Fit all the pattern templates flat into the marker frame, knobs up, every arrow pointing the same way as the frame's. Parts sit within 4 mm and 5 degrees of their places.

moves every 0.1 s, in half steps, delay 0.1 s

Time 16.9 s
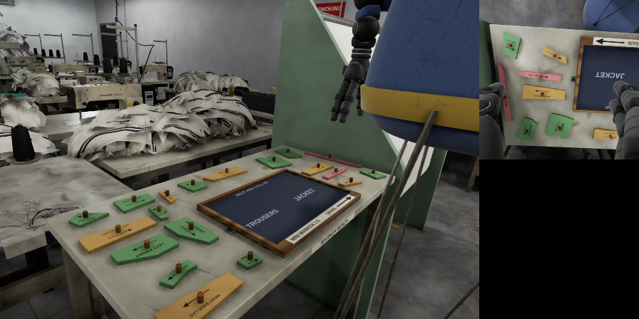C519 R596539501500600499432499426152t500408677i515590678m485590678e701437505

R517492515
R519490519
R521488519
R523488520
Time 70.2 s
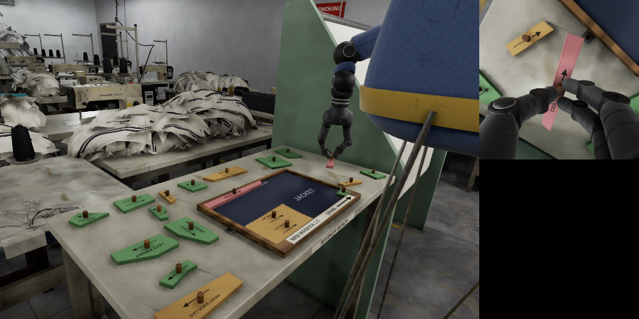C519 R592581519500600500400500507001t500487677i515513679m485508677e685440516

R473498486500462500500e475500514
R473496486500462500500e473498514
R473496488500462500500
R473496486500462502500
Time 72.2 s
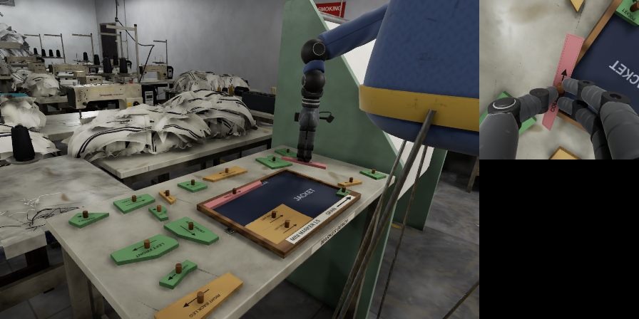C519 R562581507500600500482500402001t500487677i515513679m485508677e654442529

R473496486502462500500
R473498486500462500500
R473498486500462500500e473498508
R475496486500460500500e470498506
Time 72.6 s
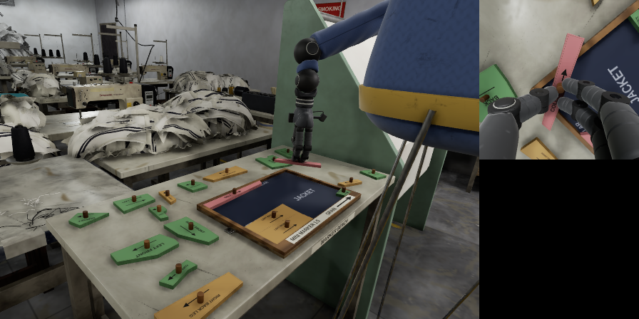C519 R556581505500600500511500401001t500487677i515513679m485508677e647443531

R473496486500460500500e472500506
R473496486500462500500e474500506
R473498486500462500500e474500506
R473496486500462500500e476498506
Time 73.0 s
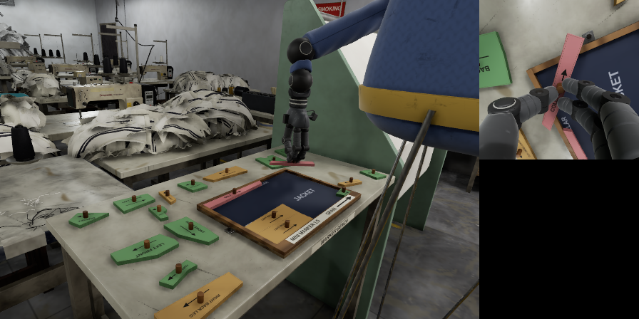C519 R551581503500600500539500408001t500487677i515513679m485508677e640443532

R475496486500462500500e472500504
R473496486500462500500e472502504
R473496486500462500500e472500504
R473498486500462500500e472500504
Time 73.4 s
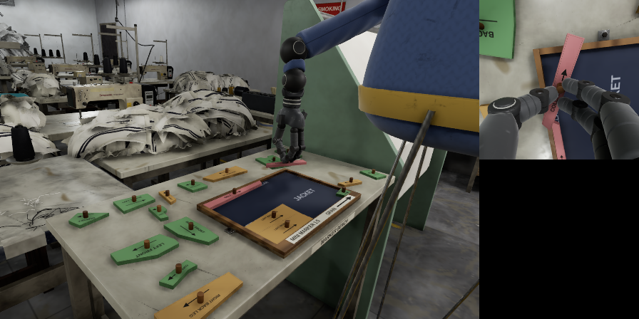C519 R545581501500600500564500423001t500487677i515513679m485508677e633442534

R475500486500462502500e474498502
R477506486500464502500e474506500
R483520489500474500500e474514500
R490536493500486500500
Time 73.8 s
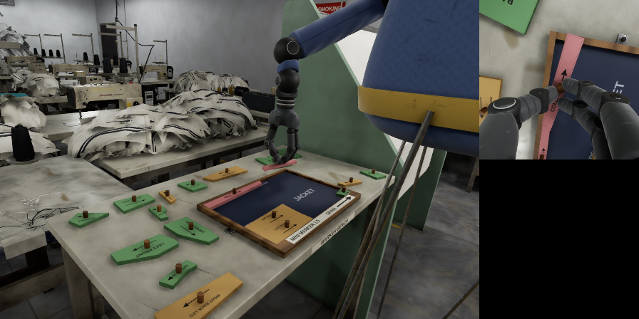C519 R539581498500600500583500444001t500487677i515513679m485508677e626442534

R496534496500494500500
R500522498
R500508498502500502500
hold
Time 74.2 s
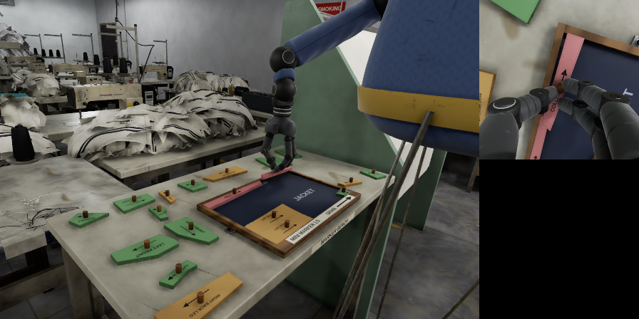C519 R538588498501600499587499450001t500487677i515513679m485508677e622446534

hold
hold
R498502498500500498500
R498508498502500496500
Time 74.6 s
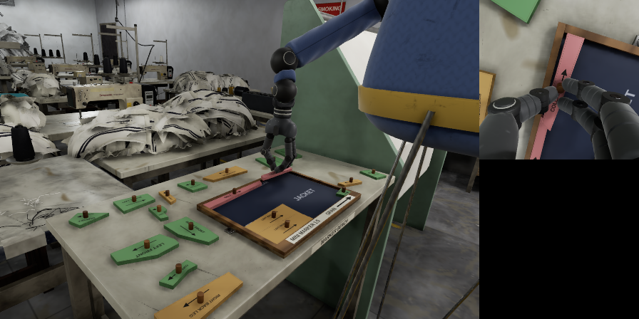C519 R538589498500600500587500450001t500487677i515513679m485508677e623446534

R498510496
R498510496
R500508498
R498506502
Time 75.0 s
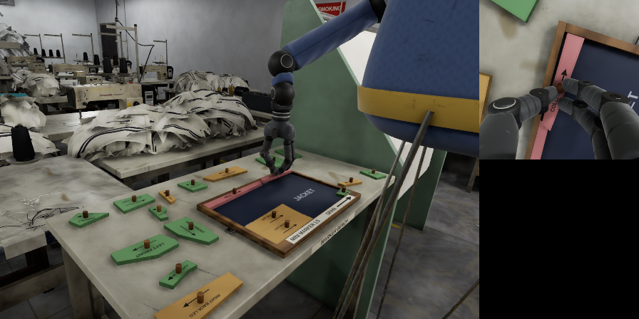C519 R537592498502600501587499450001t500487677i515513679m485508677e620448534

R498504504
R496502504
hold
hold
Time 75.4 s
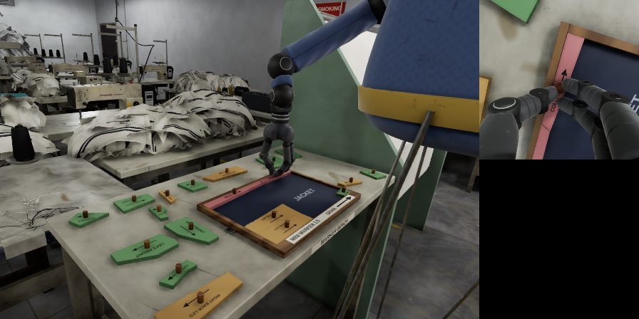C519 R537593499501600501587499450001t500487677i515513679m485508677e619449534

hold
Rt500501499i500497499
Rt500501500i500499500
Rt500499500i500502500m500502500
Rt500497500i500503500m500503500
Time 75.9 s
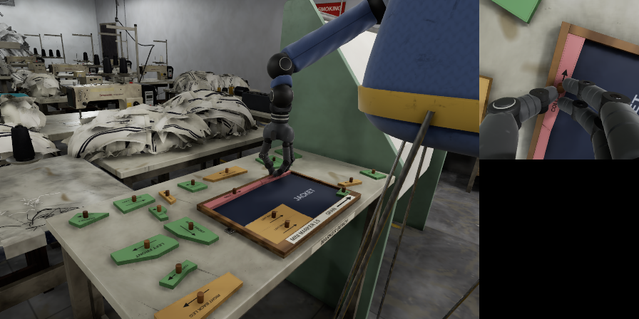C519 R537593499501600501587499450002t500487677i515514679m485508677e619449534

Rt500496500i500504500m500505500
Rt500496500
Rt500497500i500501500m500504501
Ri500499499m500504501
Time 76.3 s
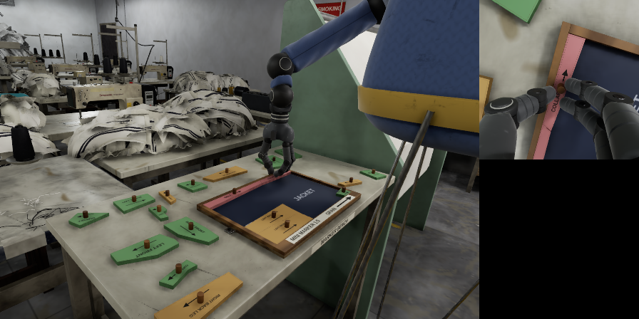C519 R537593499501600501587499450009t500483677i515518679m485512677e619449534

R500490498t500495500i500503499m500507501
R500476498t500496500
R501460510500498500500i500503500
R504446532500496500500m500502500e528466502
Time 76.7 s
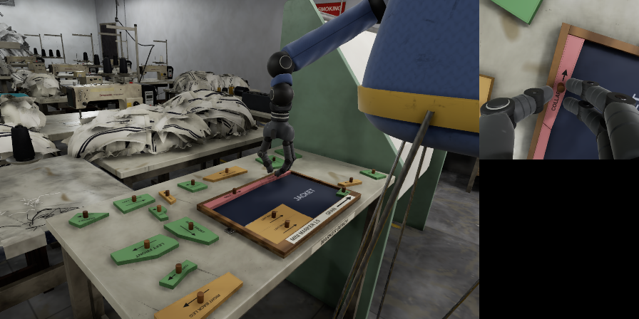C519 R537591499501600501587499450017t500479677i515520678m485518678e620448534

R506452563500492500500e534466500
R508474589500490500500e538478499
R507492605498488500500e532488498
R508496611500488500500e528492498
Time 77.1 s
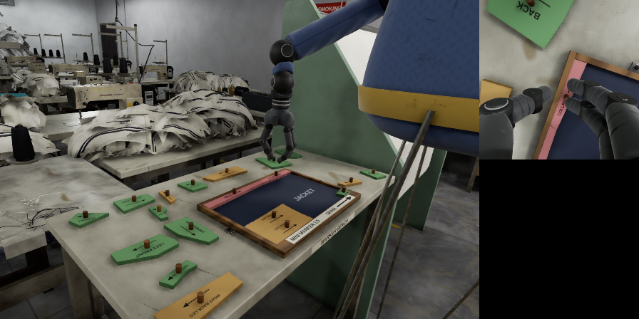C519 R538583511501600501589499455020t500478677i515521678m485520678e627441534

R509502607500488502500e518496497
R507512603500488502500e510502499
R506518585502490502500e498506500
R506520555502494500500e490508501
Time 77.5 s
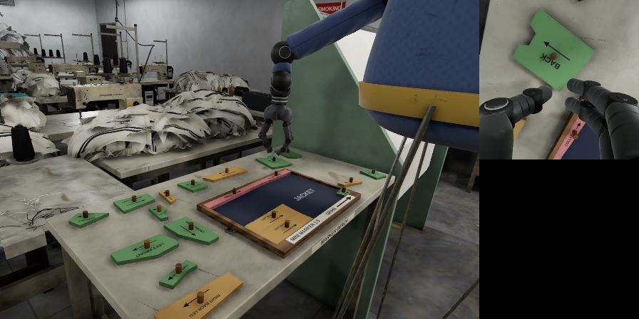C519 R539584536500600499593499463020t500478677i515521678m485520678e631440534

R502510526e490504501
R500504506e496510500
Re498504500
hold
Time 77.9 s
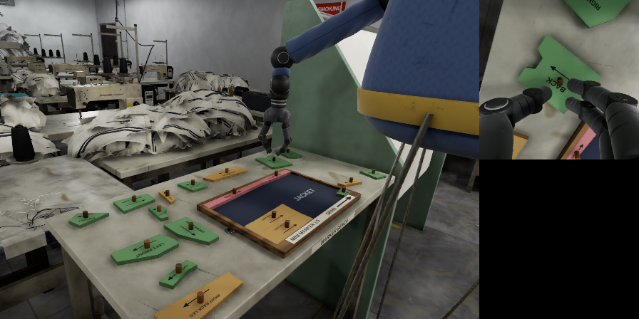C519 R540588544500600499594500466020t500478677i515521678m485520678e630441534

hold
R502506496
R502518496t500504500i500496500m500497500
R500524496t500503499i500498499m500498499
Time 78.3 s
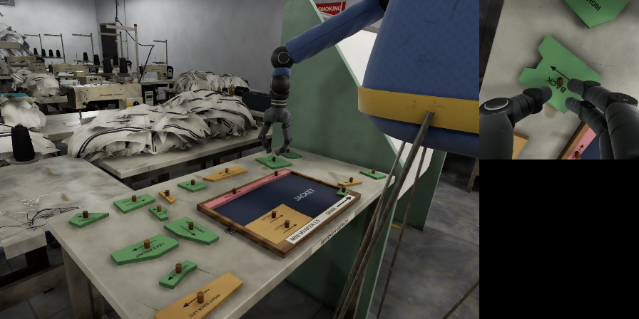C519 R540588544500600500594500466020t500478677i515521678m485520678e630441534

R498524498t500503500i500497500m500497500
R498520498t500503499i500498499
R500514496t500501500i500499500
R502506496t500503499i500498499m500499499
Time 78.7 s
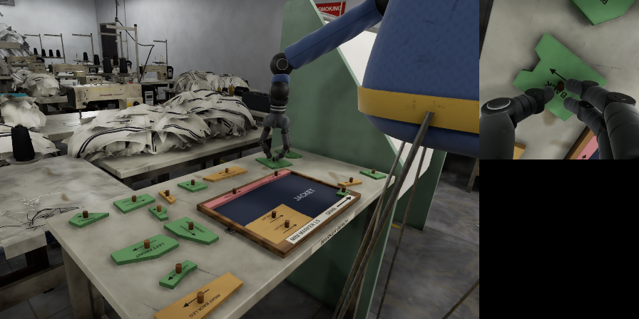C519 R540594544500600500594500466013t500482676i515518678m485518678e628444534

Rt500499500i500500501m500499500
hold
Rt500503501i500498501m500497501
Ri500495500m500496500
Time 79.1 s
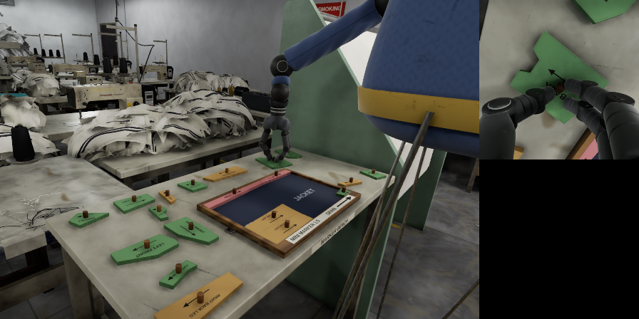C519 R540595543500600500594500466012t500482676i515517678m485517678e628444534

Rt500504500i500494500m500495500
Rt500505500i500494500m500495500
Rt500501500i500500499m500495500
Ri500500499m500495500
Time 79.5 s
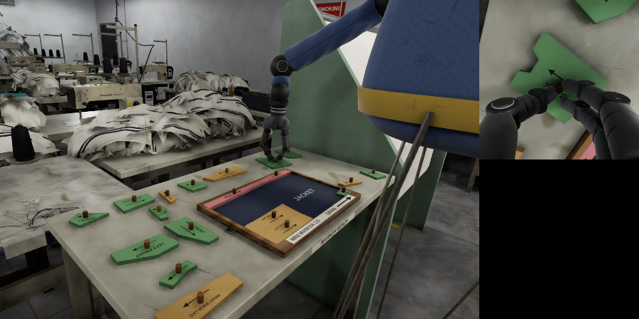C519 R540595544500600500594500466004t500486677i515514679m485512678e628444534

Rt500503498i500495498m500499499
Rt500505498i500493498m500499499
hold
R500490498
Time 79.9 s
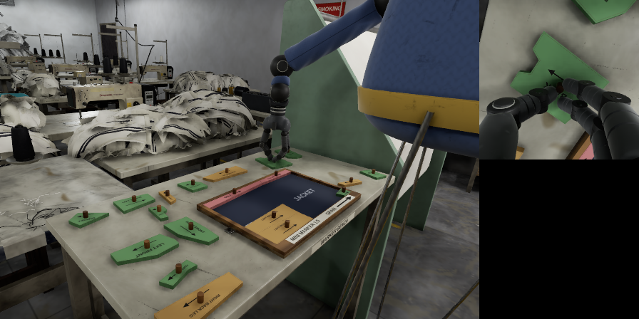C519 R540595544500600500594500466002t500486677i515514678m485508677e628444534

R500482498
R500470498
R500460496
R500458496
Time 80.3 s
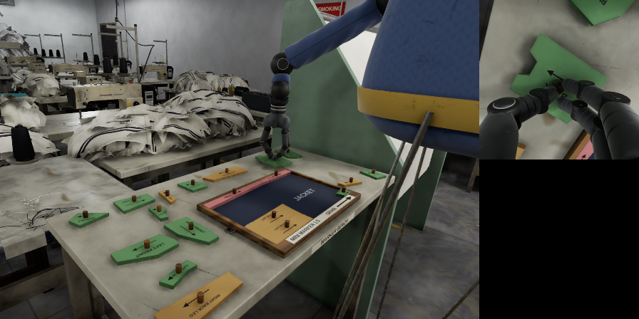C519 R540592544500600500594500466001t500487677i515514679m485508677e629443534

R500464498
R500478498
hold
hold
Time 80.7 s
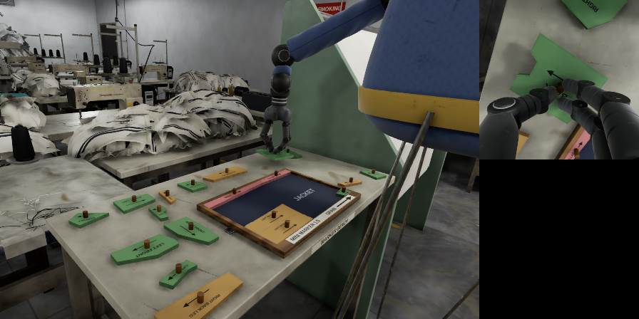C519 R540586544500600500594500466001t500487677i515514679m485508677e631440534

R501484488500504500500
R504470474500510500500
R507470450500520500500e512490499
R511478427500530498500
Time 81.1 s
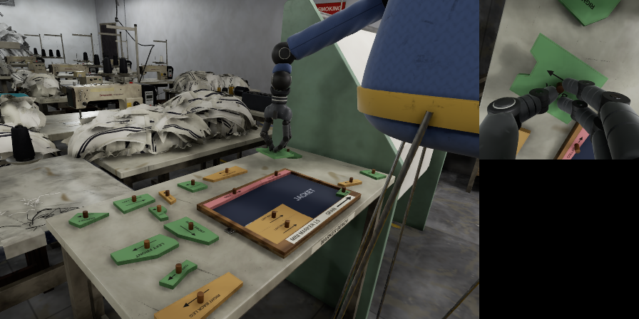C519 R541583541500600500593500462001t500487677i515514679m485508677e633439534

R512486415500534498500
R512494413500536500500
R512498413500538500500
R512498413500538498500
